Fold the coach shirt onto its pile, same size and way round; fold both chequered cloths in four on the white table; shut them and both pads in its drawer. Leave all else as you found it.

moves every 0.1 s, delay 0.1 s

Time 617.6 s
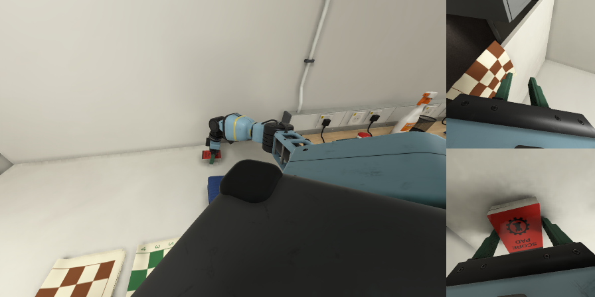C538 R484644409479598499506500400088e547573355 L399612242428550548459414529034e394580152 E445538

hold
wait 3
R500500500500500500490
hold
hold
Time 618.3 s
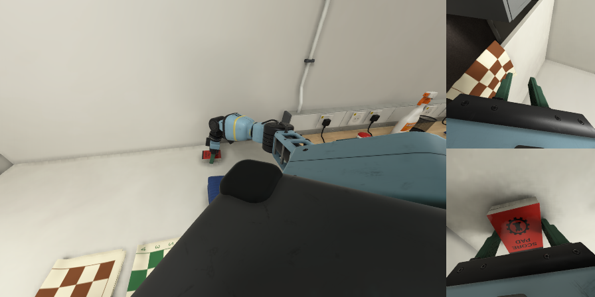C538 R484644409479598499506500400078e547573355 L399612242428550548459414529034e394580152 E445538

hold
R500500500500500500492
hold
R500500500500500500490
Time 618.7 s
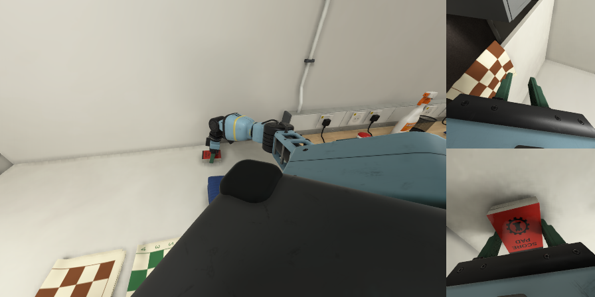C538 R484644409479598499506500400074e547573355 L399612242428550548459414529034e394580152 E445538

R500500500500500500490
R500500500500500500490
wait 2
R500497500
R500494499
R501490498
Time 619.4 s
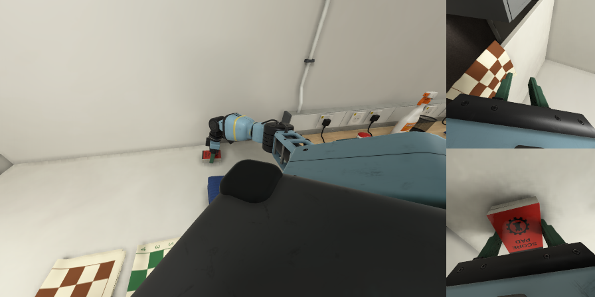C538 R484643409479598499506500400073e547572355 L399612242428550548459414529034e394580152 E445538

R501488498
R501486498
R500486498
R500489499
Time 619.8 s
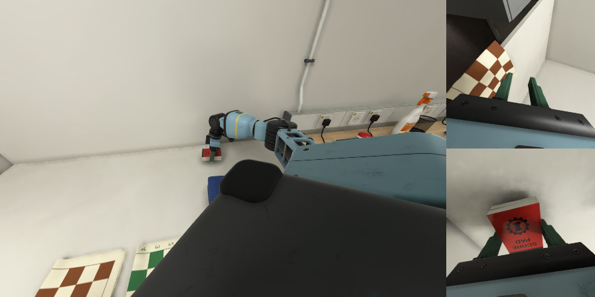C538 R484638408479598499506500400073e550570356 L399612242428550548459414529034e394580152 E445538

R500492498
hold
R500498500
hold
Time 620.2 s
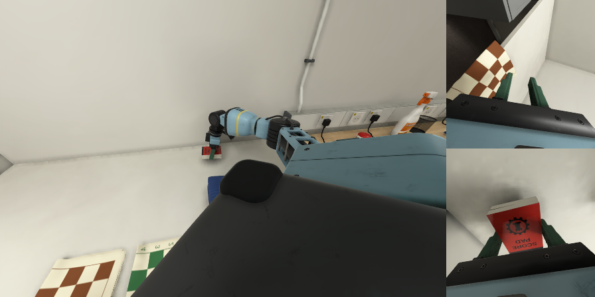C538 R485635408479598499506500400073e550569356 L399612242428550548459414529034e394580152 E445538

hold
R499495496501501500500
R497490492501502500500
R496483487500503500500
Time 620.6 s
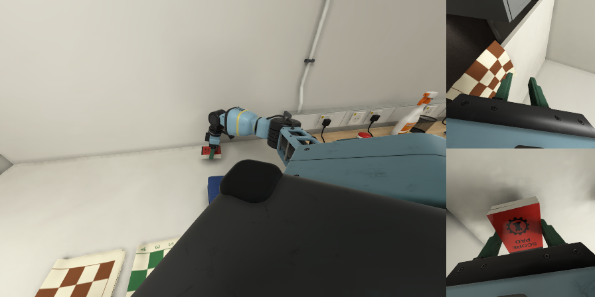C538 R484634407479598500505501400073e551569356 L399612242428550548459414529034e394580152 E445538

R494478483500505500500
R492473480500506500500
R491470477500506500500
R490469474500507500500
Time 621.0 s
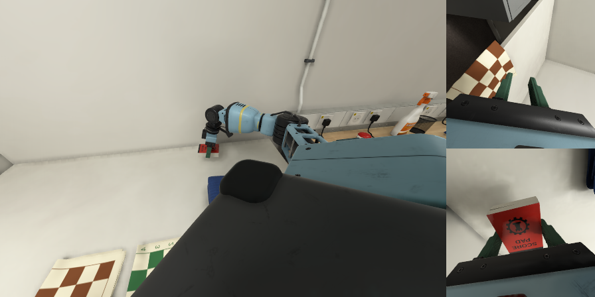C538 R480622398479598502497501400073e556565356 L399612242428550548459414529034e394580152 E445538

R489473472499507500500
R487484468499508500500
R485492464500509500500
R484498462500509500500e497499501
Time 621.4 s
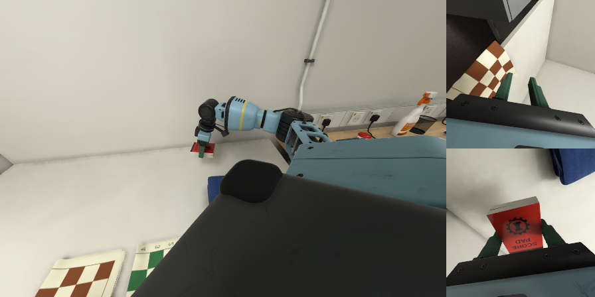C538 R476615386479598504486501401073e558563356 L399612242428550548459414529034e394580152 E445538

R483498461500510500500
R483497461500510500500
R484497461500509500500
R484497461499509500500
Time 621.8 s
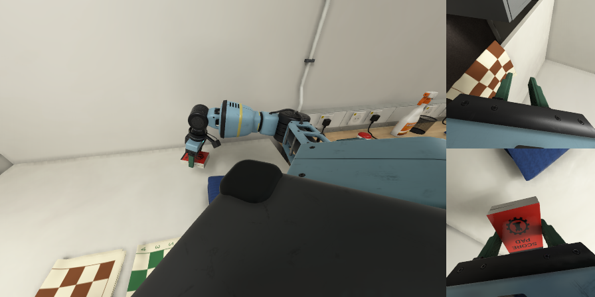C538 R468614370480598507472501404073e556563356 L400612242428550548459414529034e394580152 E445538

R484498461499510500500
R484497462500510500500
R484497462500510500500
R484497463500509500500
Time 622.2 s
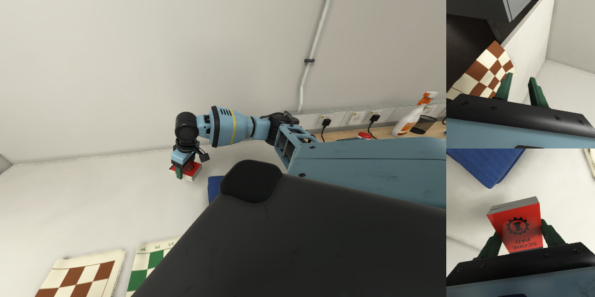C538 R461613351481598510456501410073e546567356 L400612242428550548459414529034e394580152 E445538

R484498462500509500500e473505499
R485498467500508500500
R488498472500507500500
R491499479500505500500
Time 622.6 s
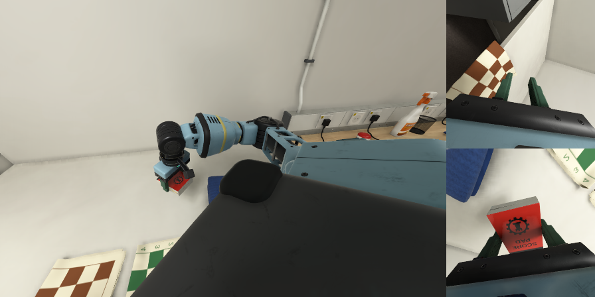C538 R454612337483598512446501416073e535570356 L399613242428550548459414529034e394580152 E445538

R494498485500504501500
R497498492
hold
hold
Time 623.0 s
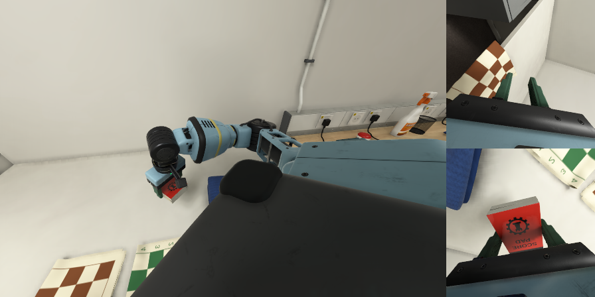C538 R452612332483598512443500418073e531571355 L399613242428550548459414529034e394580152 E445538

R500500500
E502500
E517501
E545503
E580505
E610508
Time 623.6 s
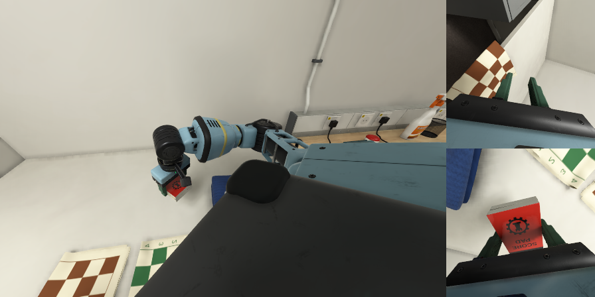C539 R463612337484598514435500424073e544571351 L401612252433550555462414533034e387579164 E451538

E631509
E637510
E629509
E605508
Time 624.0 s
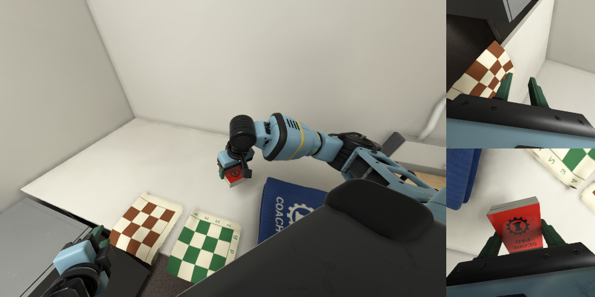C540 R517611342492598520408500462073e596570318 L424612294465550579481414547034e371579222 E478540

E571505
hold
hold
hold
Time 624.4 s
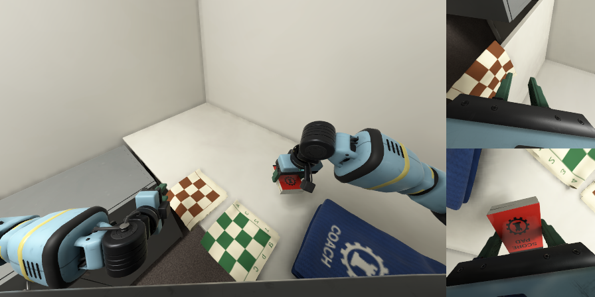C542 R558610328500598521400500498073e623570278 L453611318496550586499414550034e378578270 E499542

hold
hold
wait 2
B498500498
B492500493
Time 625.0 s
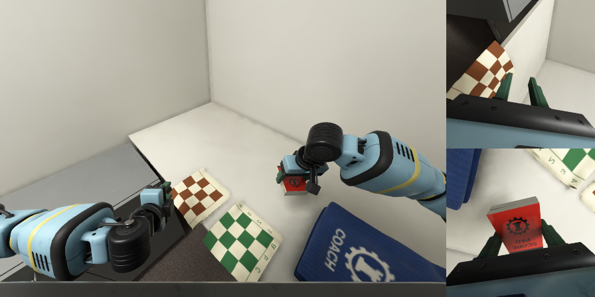C542 R560610327500598521400500500073e623570275 L455611319498550586500414550034e379578272 E500542

B484501487
B475502480
B467502473
B460502466
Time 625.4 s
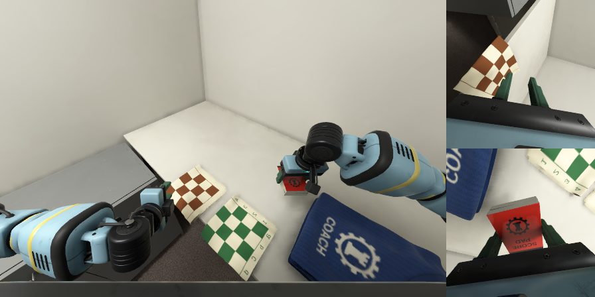C542 R560610327500598521400500500073e623569278 L455611319498550586500414550034e378578272 E500542

B454503461
B448504457
B442505452
B437506448
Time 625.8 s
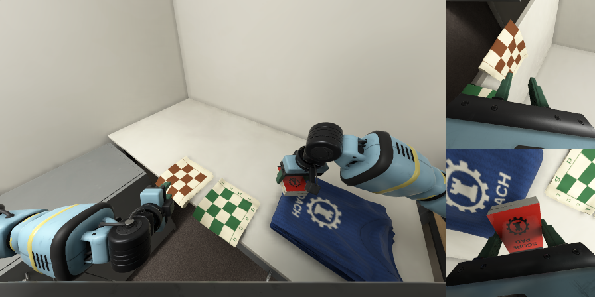C542 R560611327500598521400500500073e622569280 L455611319498550586500414550034e377578272 E500542

B433506444
B431506442
B429507440
B430507441
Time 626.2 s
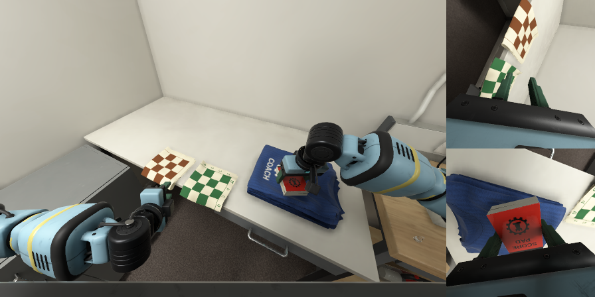C542 R559610327500598521400500500073e623570275 L455611319498550586500414550034e378578272 E500542

B429507441
B430506441
B432506443
B435506445
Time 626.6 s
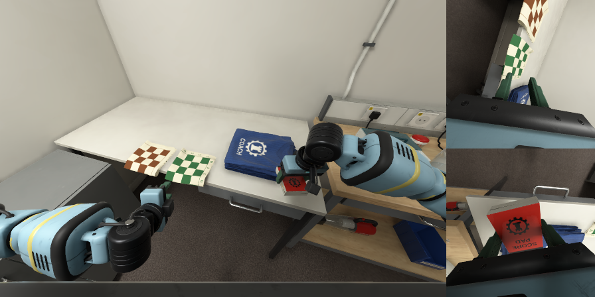C542 R560610327500598521400500500073e623570275 L455611319498550586500414550034e378578272 E500542

B439506449
B444505453
B449504457
B455503462
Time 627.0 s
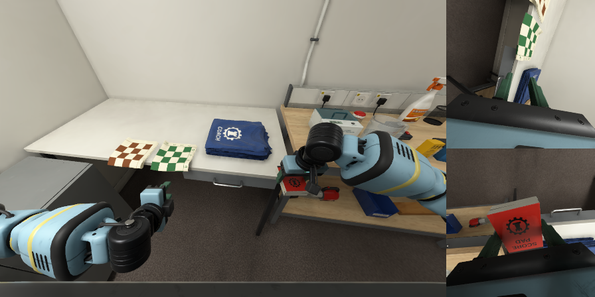C542 R560610327500598522400500500073e623570276 L455611319498550587500413550034e379578273 E500542

B461502467
B469502474
B477501481
B485501487
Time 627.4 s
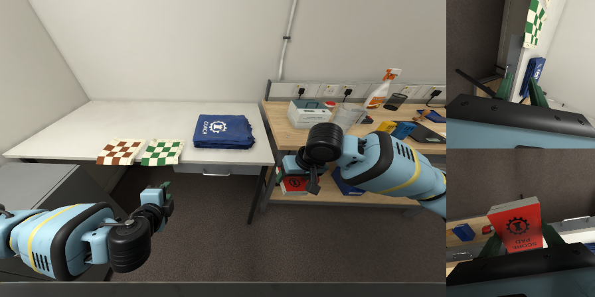C542 R560610328500598522400500500073e623570276 L455611319498550587500413550034e379578273 E500542

B493500494
hold
hold
hold
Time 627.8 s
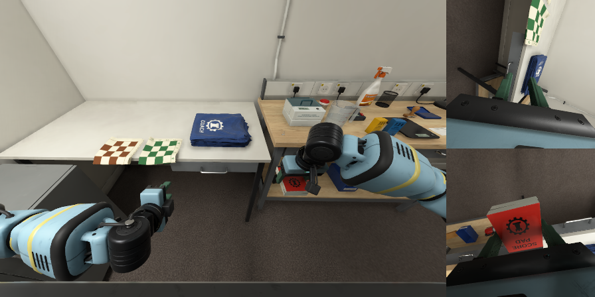C542 R560610327500598521400500500073e623570275 L455611319498550586500414550034e379578272 E500542

hold
hold
L503504504
L507509510499501499500
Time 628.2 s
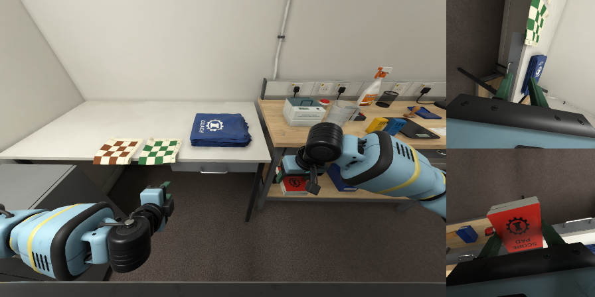C542 R560610327500598521400500500073e623570276 L455612320498550586500414550034e379578273 E500542

L511514516499502499500
L513517520499503498500
L516522524498504498500
L519525528498504498500
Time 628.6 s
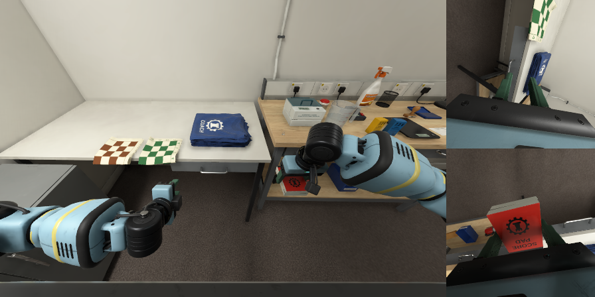C542 R560610327500598521400500500073e623570275 L460618327502552586500414552034e381580274 E500542

L521526530498504497500
L521527531498505497500e517506512
L521527530498505497500e518505512
L521527530498505497500e520506511
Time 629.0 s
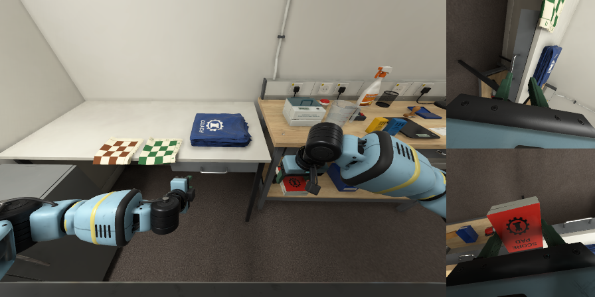C542 R560610327500598521400500500073e623569275 L469629339509554584500416554034e388583278 E500542

L521527530498505498500
L520527530498504498500
L519526529498504498500
L517524527498503498500
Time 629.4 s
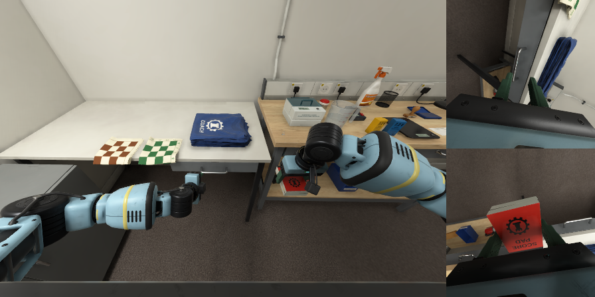C542 R560611327500598521400500500073e623570275 L479642354516556581501418557034e400588284 E500542

L514521523499502499500
L510519521
L508517519
L507516518
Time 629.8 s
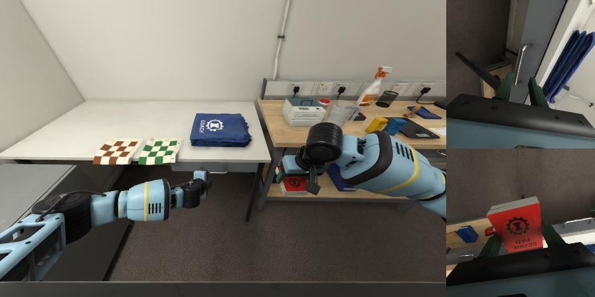C542 R560610327500598521400500500073e623570276 L484651364518557580501418557034e409591287 E500542

L507515516e518503505
L506512514
L504508511
L503507507
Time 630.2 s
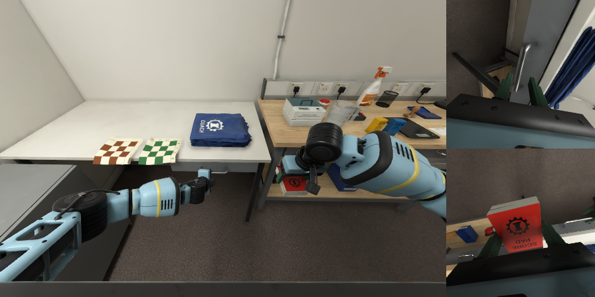C542 R560610327500598521400500500073e623570275 L486655370518557580501418557034e415592288 E500542

L501504504
hold
hold
hold
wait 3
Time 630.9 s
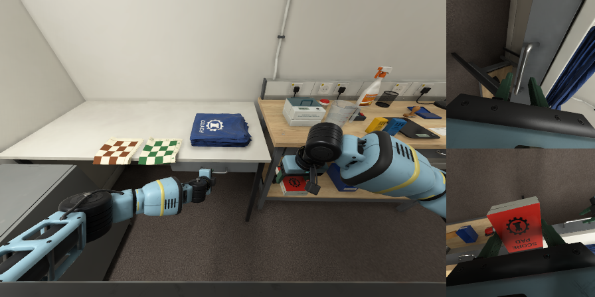C542 R560610327500598521400500500073e623570276 L487657371518557580501418557034e417593288 E500542

hold
L500501503
L501503505
L502505507
L502506508
L502507511
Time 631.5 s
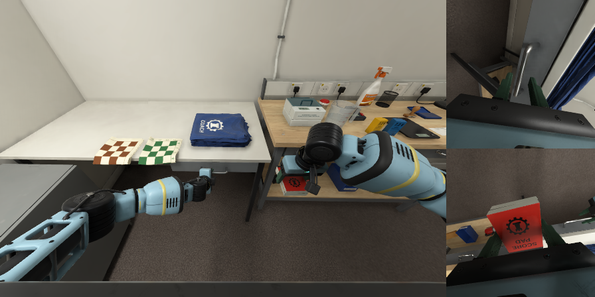C542 R560610327500598521400500500073e623570275 L487658373518557580501418557034e419593289 E500542

L502508513
L503507512
L502506510
L502505507
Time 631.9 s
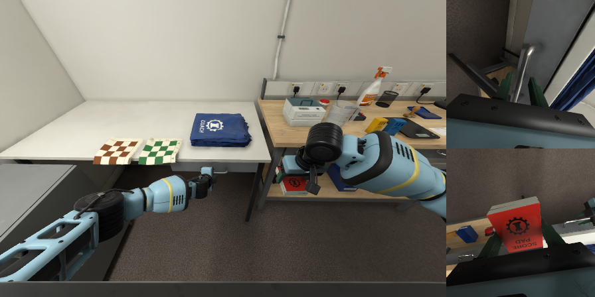C542 R560610327500598521400500500073e623570275 L488661378518557580501418557034e425594289 E500542

L501504505
hold
L500500501
hold
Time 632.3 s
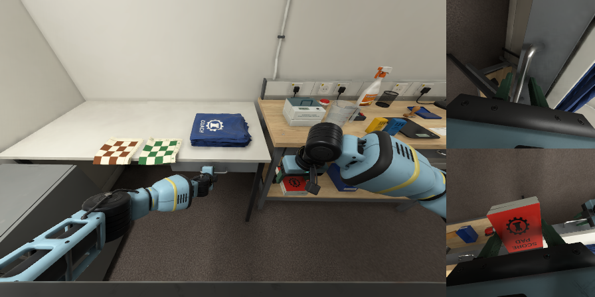C542 R560610327500598521400500500073e623570276 L489663380518557580501418557034e428595290 E500542

hold
L500500500500500500466
hold
hold
hold
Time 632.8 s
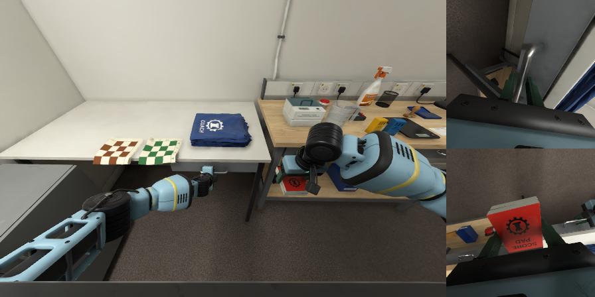C542 R560610327500598521400500500073e623570276 L489663381518557580501418557016e428595290 E500542

hold
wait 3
L500499499
L500499497
L500499495
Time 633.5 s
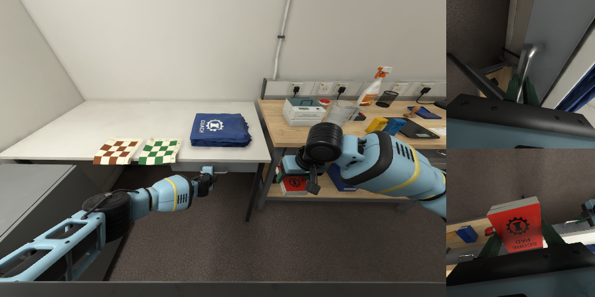C542 R560610327500598521400500500073e623570275 L488663380518557580500418558012e428595289 E500542

L500499494
L500499493
L500499493
L500499493
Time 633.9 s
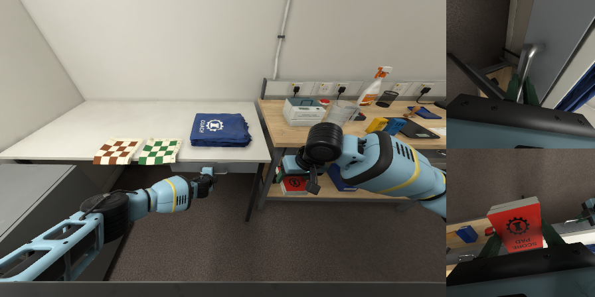C542 R560610327500598521400500500073e623570275 L488663379518557580500418557012e427596289 E500542

L500499494
L500499493
L500499493
L500499493
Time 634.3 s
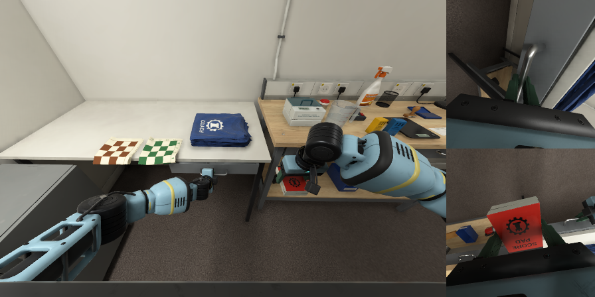C542 R560610327500598521400500500073e623570275 L488663376518556581500418557012e425596288 E500542

L500499494
L500499495
hold
hold
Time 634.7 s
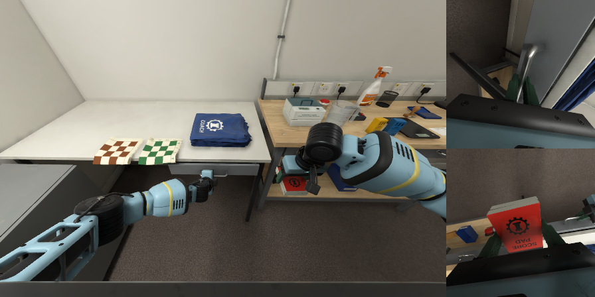C542 R560610327500598521400500500073e623570275 L488663374518556581500418557012e424596287 E500542

hold
L500499497
L500499494
L500499490
L500499486
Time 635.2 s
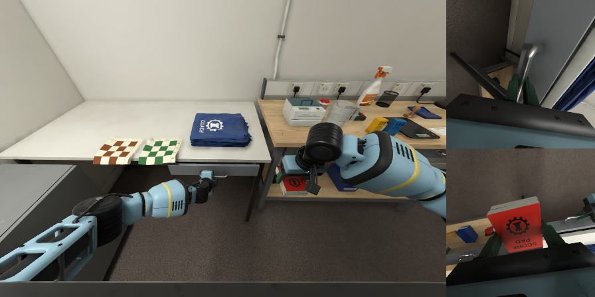C542 R560611327500598521400500500073e623570275 L488663373518556581500418557012e423597287 E500542

L500499482
L500499479
L500499478
L500499478
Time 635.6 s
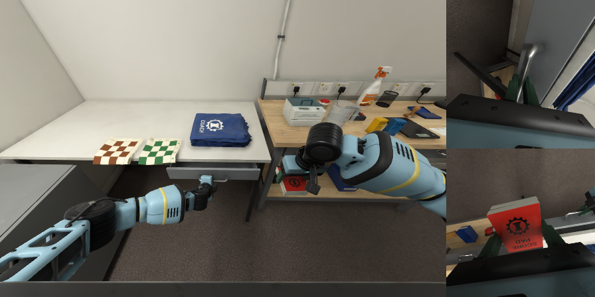C542 R560610327500598521400500500073e623570275 L488663366518556581500418557012e419598285 E500542

L500499478
L500499477
L500499477
L500499478
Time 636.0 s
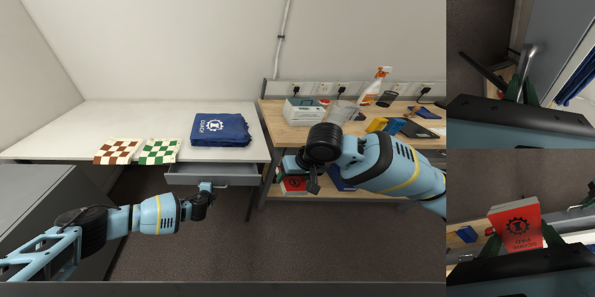C542 R560610327500598521400500500073e623570275 L488663356518556581500418557012e414600282 E500542

L500499477
L500499477
L501499477
L501499477
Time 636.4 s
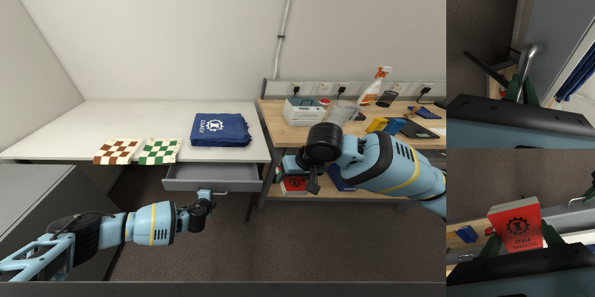C542 R560610327500598521400500500073e623570275 L488663347518556581500418557012e410602278 E500542

L501499477
L501499477
L501499477
L501499476
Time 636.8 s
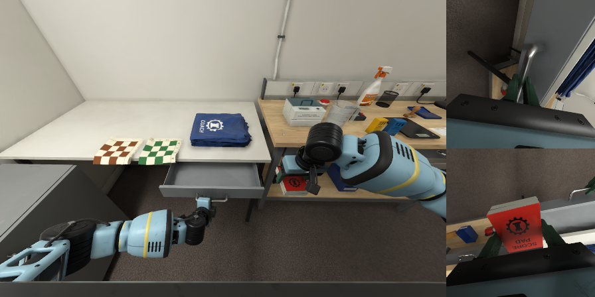C542 R560610327500598521400500500073e623570275 L488663338518556581500418557012e408604275 E500542

L501499477
L501499477
L501499478
L501499481
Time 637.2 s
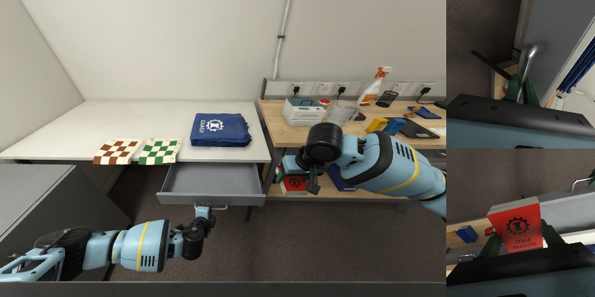C542 R560611327500598521400500500073e623570275 L487663329518556581500418557012e405607271 E500542

L501499485
L501499488
L501499492500501500500
L501499495
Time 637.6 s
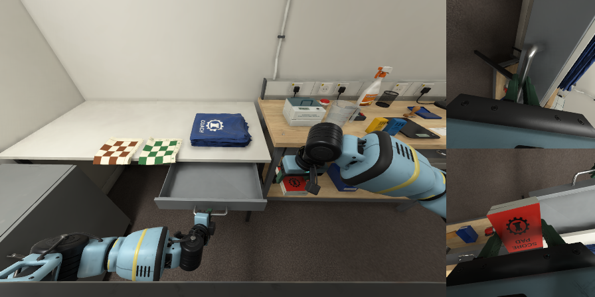C542 R560611327500598521400500500073e623570275 L487663323518556581500418557012e404608268 E500542

hold
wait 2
L501499497
L501499495
L501499493
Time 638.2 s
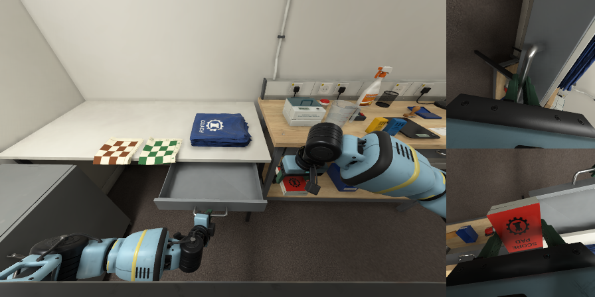C542 R560611327500598521400500500073e623570275 L487663323518556581500418557012e404609268 E500542

L501499493
L501499493
L501499493
L501499492
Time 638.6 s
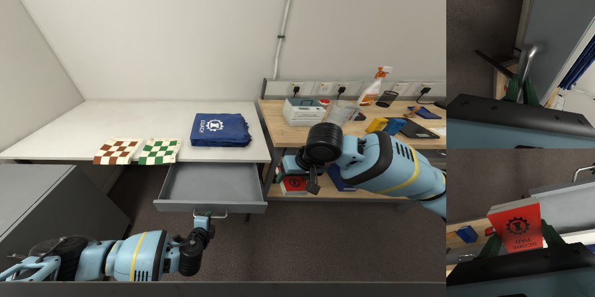C542 R560611327500598521400500500073e623570275 L487663320518556581500418557012e403609266 E500542

L501499492
L501499492
L501499493
L501499493
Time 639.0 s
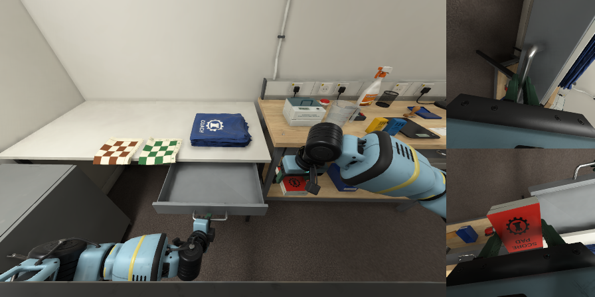C542 R560610327500598521400500500073e623570275 L487663318518556581500418557012e403610265 E500542

L501499492
L501499492
L501499492
L501499493
